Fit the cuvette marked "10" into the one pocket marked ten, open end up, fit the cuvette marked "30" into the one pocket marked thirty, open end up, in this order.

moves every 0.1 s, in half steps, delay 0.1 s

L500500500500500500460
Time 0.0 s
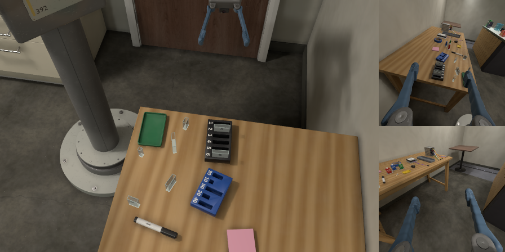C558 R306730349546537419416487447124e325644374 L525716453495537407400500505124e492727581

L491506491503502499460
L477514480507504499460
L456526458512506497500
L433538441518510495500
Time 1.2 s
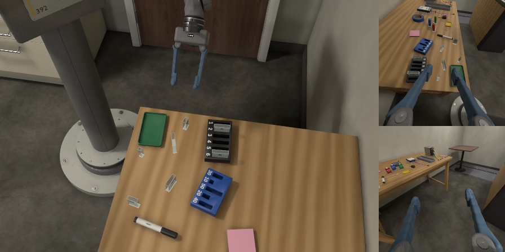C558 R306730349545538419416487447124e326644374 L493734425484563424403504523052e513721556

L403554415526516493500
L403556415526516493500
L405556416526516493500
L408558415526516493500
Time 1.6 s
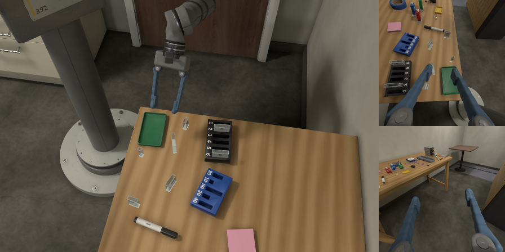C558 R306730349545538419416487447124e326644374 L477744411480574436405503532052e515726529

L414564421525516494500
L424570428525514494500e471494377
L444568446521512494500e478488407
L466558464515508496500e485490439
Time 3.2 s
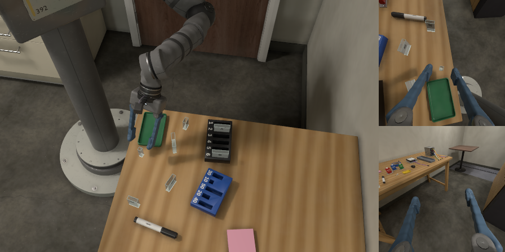C558 R306730349546537419416487447124e325644374 L460762394478586455410500544052e508726497

L493534483500508500500
L491542482500508500500
L492538485
L494532488
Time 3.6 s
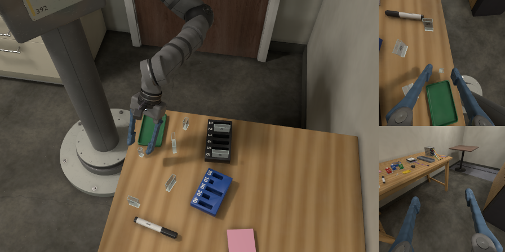C558 R306730349545537419416487447124e325644374 L459766392476587456412500547052e507727495

hold
L499510497
hold
L500502500498500499481
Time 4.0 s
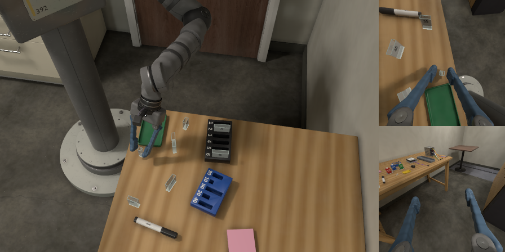C558 R306730349545537419416487447124e325644374 L458770390476587456412500548028e505729495

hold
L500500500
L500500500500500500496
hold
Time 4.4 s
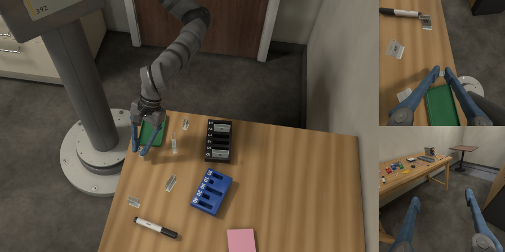C558 R306730349546537419416487447124e325644374 L458771390476586456412500548012e505729495

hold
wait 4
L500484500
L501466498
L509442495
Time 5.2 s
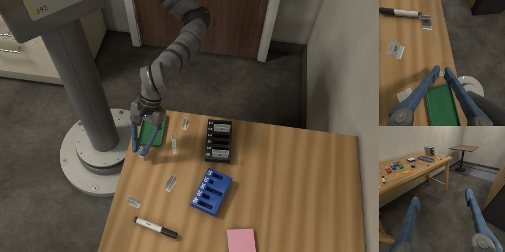C558 R306730349546537419416487447124e325644374 L458770390476586456412500548011e505729495

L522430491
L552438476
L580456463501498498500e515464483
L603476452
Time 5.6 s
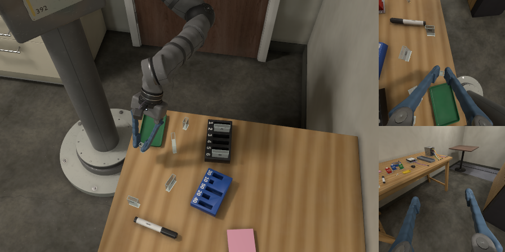C558 R306730349546537419416487447124e325644374 L461760389476586456412500548012e508723492

L612490448
L617496446498498499500
L618500444
L617498446497496496500
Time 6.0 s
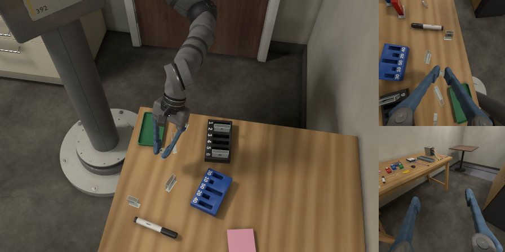C558 R306730349545537419416487447124e325644374 L479757380476587456412500548011e510718489

L617500446
L617500448
L614502449
L598510454497498496500
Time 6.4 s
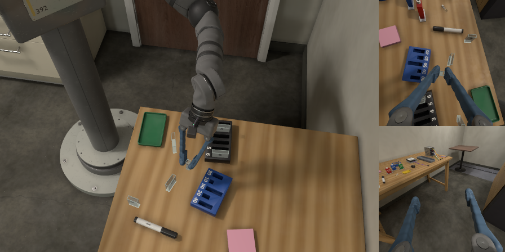C558 R306730349545537419416487447124e325644374 L499757371478587455412501547011e510712483

L577520464
L548528479
L523530489e484508483
L508522497
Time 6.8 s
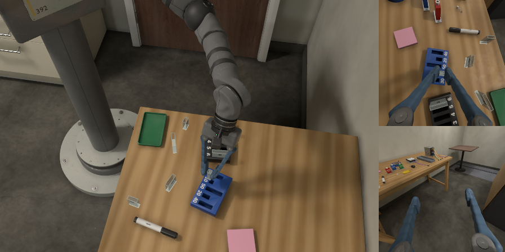C558 R306730349545538419416487447124e325644374 L513760364478586455411502546011e507707475

L501514498
hold
hold
hold
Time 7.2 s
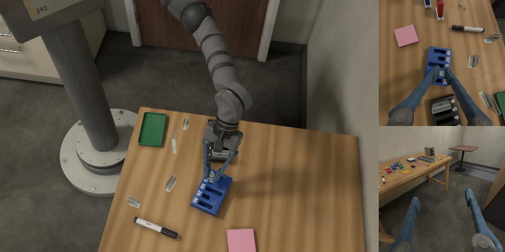C558 R306730349546537419416487447124e325644374 L514763364479586454411503546011e505709474

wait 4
L500504500
L500508500
L500512500
L500512500
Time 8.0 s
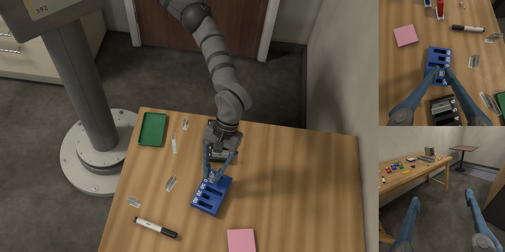C558 R306730349546537419416487447124e325644374 L514763364479586454411503546011e505709474

L500512500
L500512500
L500514500
L500514500
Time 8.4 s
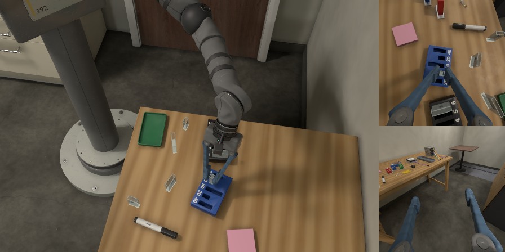C558 R306730349546537419416487447124e325644374 L514765364479586454411503546011e505709474

L500514500
L500512500
L500512500
L500512500
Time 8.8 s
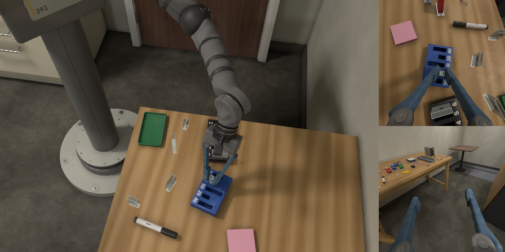C558 R306730349546537419416487447124e325644374 L514768364479586454411503546011e504710474

L500514500
hold
L500506500
hold
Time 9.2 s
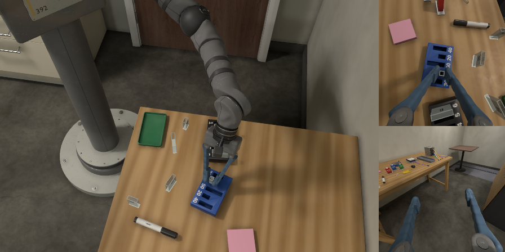C558 R306730349546537419416487447124e325644374 L514769364479586454411503546011e504711474

hold
L500502500500500500510
L500500500
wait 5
L504482506
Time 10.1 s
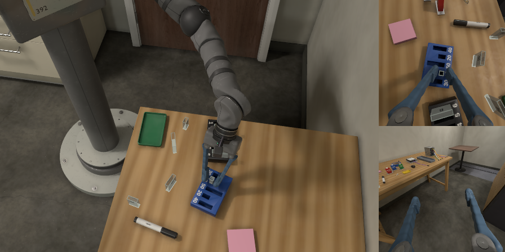C558 R306730349546537419416487447124e325644374 L514769364479586454411503546021e504711474

L502464510500498500540
L484446510500498500540
L457442506502496501540
L421456493501496503540
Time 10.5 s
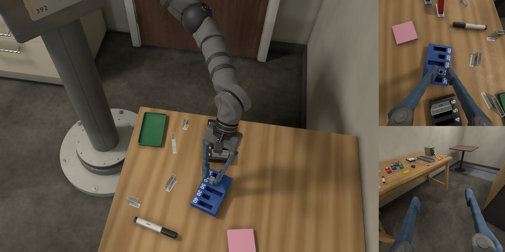C558 R306730349546537419416487447124e325644374 L514765365480586454411503545021e506710476

L398476482501494503540e486516493
L384492473501494503527e472524480
L380498468501494503500
L378500467501494503500
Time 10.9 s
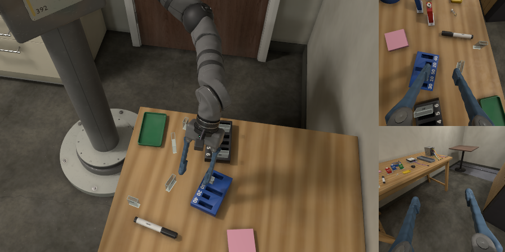C558 R306730349546537419416487447124e325644374 L499759363480587454409502542061e505712476

L375502468
L375502468502494501500
L378500467499494502500e459500460
L384502468499494502500e461496461
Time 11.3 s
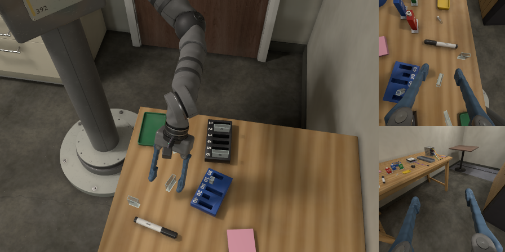C558 R306730349545537419416487447124e325644374 L478759357481587454408501539072e498714470

L396502472499496502500e465492463
L420508477500496500500e471490468
L448512484e480492477
L473510491
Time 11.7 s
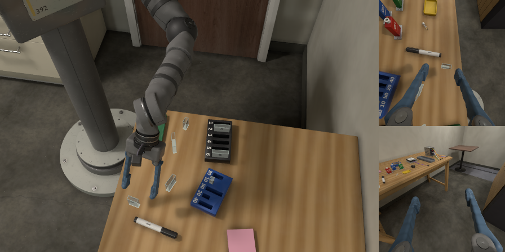C558 R306730349545537419416487447124e325644374 L460760353482586453407500536072e492713464

L488506497
L496502498
hold
hold
hold
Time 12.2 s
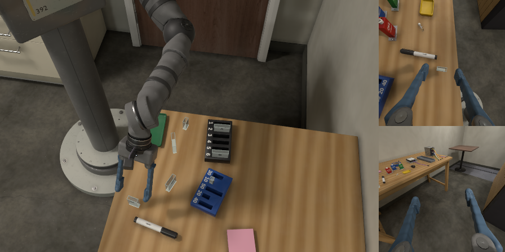C558 R306730349546537419416487447124e325644374 L457761351483587453407501536072e491712462

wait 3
L497510496
L495522491502502501476
L494534488
L494538486
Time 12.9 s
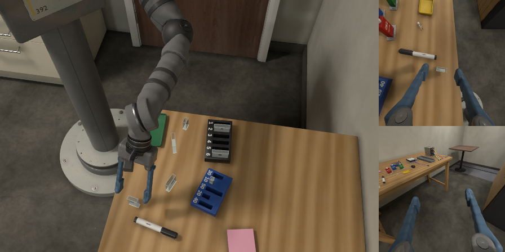C558 R306730349545537419416487447124e325644374 L456763351482587454407500536072e490713462

L494536488
L496528489
L497518492
hold
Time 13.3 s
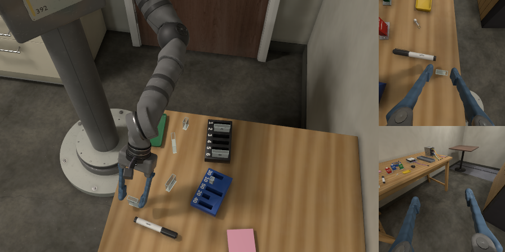C558 R306730349545537419416487447124e325644374 L456769349482587454407500537048e486715460

hold
L500500500498500499480
hold
hold
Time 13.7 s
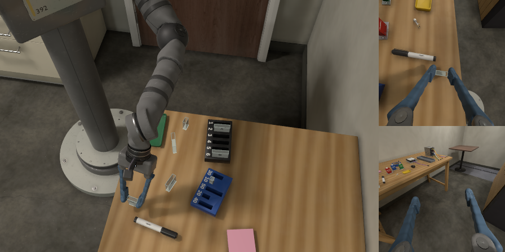C558 R306730349546537419416487447124e325644374 L455770348482587454407500537032e486715460

hold
L500500500500500500494
hold
hold
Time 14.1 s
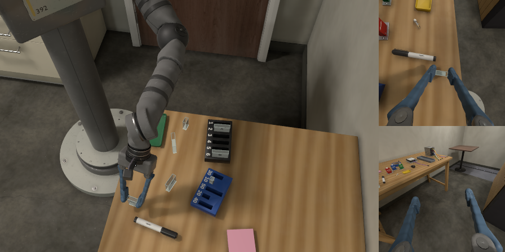C558 R306730349546537419416487447124e325644374 L455770348482587453407500537031e486715460

hold
L500482500
L502460501
L510432503500502500500
L521414508
L554422517501504503500
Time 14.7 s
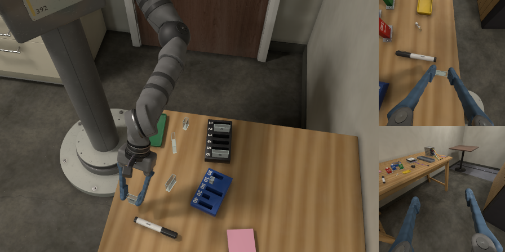C558 R306730349546537419416487447124e325644374 L456764348482586453407501537031e488713460

L591442528501506503500
L618470537501506503500
L629486541501506503500e558492550
L633496542500506500500
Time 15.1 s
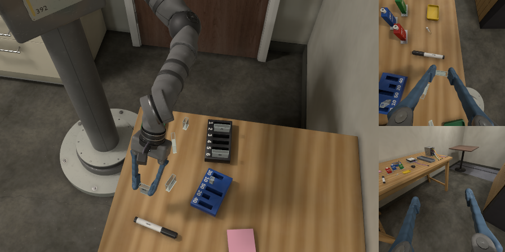C558 R306730349546537419416487447124e325644374 L468753352480586454408500539031e497707464

L635500543
L636500544500504500500
L635500543500504500500
L635502543502504501500
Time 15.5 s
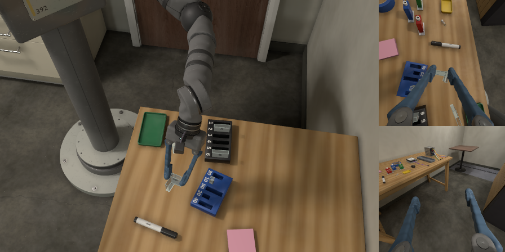C558 R306730349546537419416487447124e325644374 L491753359479586454409500542031e505705472

L631506541500506500500
L611520536
L584538528500504500500
L550546516
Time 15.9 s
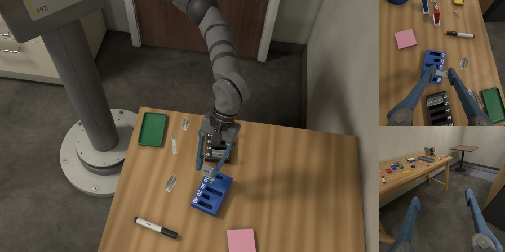C558 R306730349546537419416487447124e325644374 L513754366477586455411499545031e510702477

L523542507
L507528503
L502514501
hold
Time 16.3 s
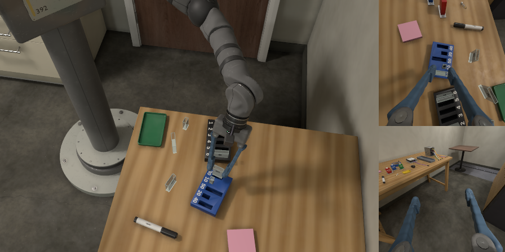C558 R306730349545537419416487447124e325644374 L519761368476586456411499546031e510703477

hold
hold
L500500500
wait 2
L500502500
L500506500
L500508500498500499500
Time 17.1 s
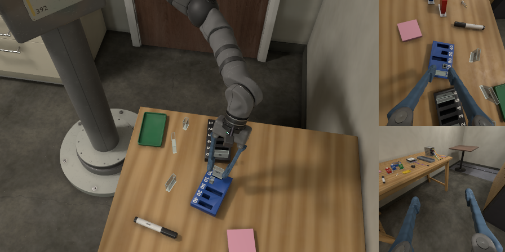C558 R306730349546537419416487447124e325644374 L519762368476586456411499545031e510704477

L500512500
L502512501
L500512500
L500512500
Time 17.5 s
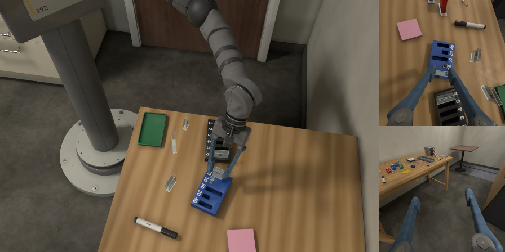C558 R306730349546537419416487447124e325644374 L519763368477586455411500545031e509705477

L500514500
L500514500
L500514500
L500512500
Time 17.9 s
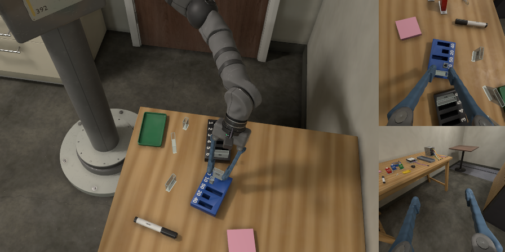C558 R306730349546537419416487447124e325644374 L519765368476586455411500546031e509706477

L500512500
L500512500
L500512500
L500510500
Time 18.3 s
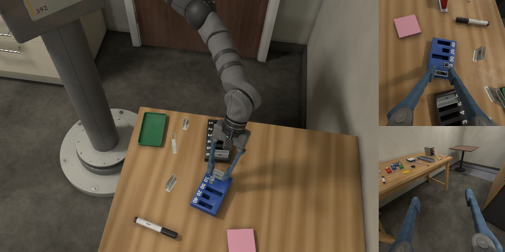C558 R306730349546537419416487447124e325644374 L519768368477586455411500545031e508706477

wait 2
L500502500500500500510
hold
L500500500
hold
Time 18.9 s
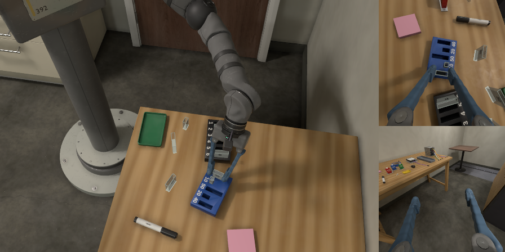C558 R306730349546537419416487447124e325644374 L519768368477586455411500545031e508707477

hold
hold
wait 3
L500482500e501498498
L501460503500500500518
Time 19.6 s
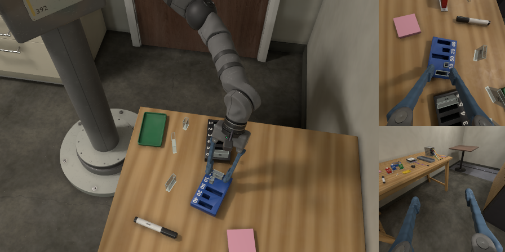C558 R306730349546537419416487447124e325644374 L519768368477586455411500545041e508707477

L502434514
L506416529
L509412555
L512418577
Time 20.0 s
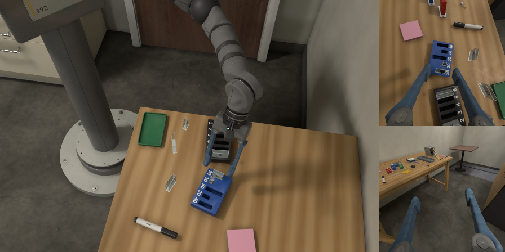C558 R306730349546537419416487447124e325644374 L520757371477586454411500545059e511704480

L513432588
L513442588
L509456573
L507468554
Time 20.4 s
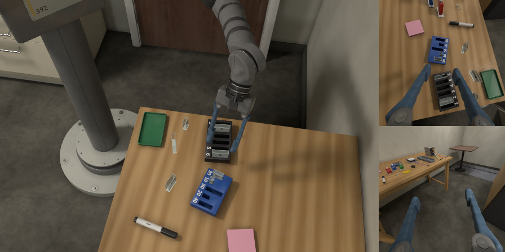C558 R306730349546537419416487447124e325644374 L522745385478586454411501545059e520701494

L504482533
hold
L500498504502502501500
hold
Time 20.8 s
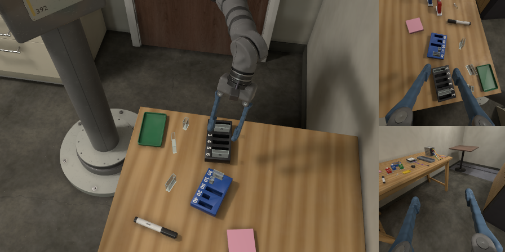C558 R306730349546537419416487447124e325644374 L522742390477586455411500545059e523700501

hold
hold
hold
hold
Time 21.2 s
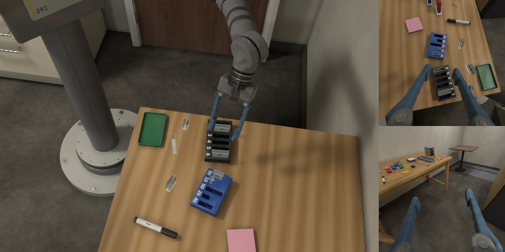C558 R306730349546537419416487447124e325644374 L523742390476586455411500546059e523699501

hold
hold
hold
hold
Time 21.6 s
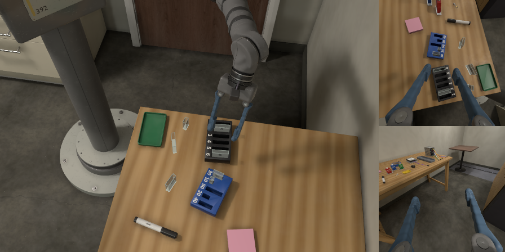C558 R306730349546537419416487447124e325644374 L523742390476586455411500546059e523699501

hold
hold
hold
hold
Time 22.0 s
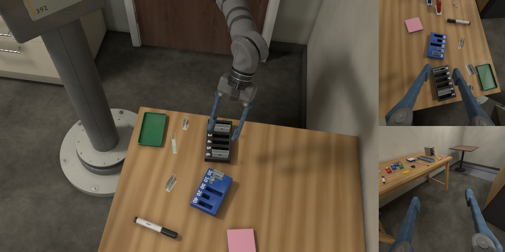C558 R306730349546537419416487447124e325644374 L523742390476586455411500546059e523699501

done
